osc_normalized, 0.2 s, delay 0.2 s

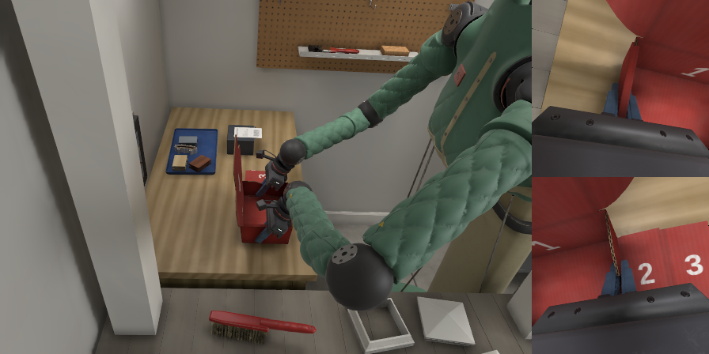R 676 -123 805, 49 3 -87, 7 -100 0, 6. L 665 100 806, 51 4 -86, 7 -100 0, 9. Base. Camera 663 1015 1771, 0 -79 -62, -100 -4 6

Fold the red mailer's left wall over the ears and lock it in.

[-0.002, -0.001, -0.004, 0.001, -0.002, -0.001, 0.97, 0.000, 0.000, 0.000, 0.000, 0.000, 0.000, 0.85, 0.000, 0.000, 0.000]
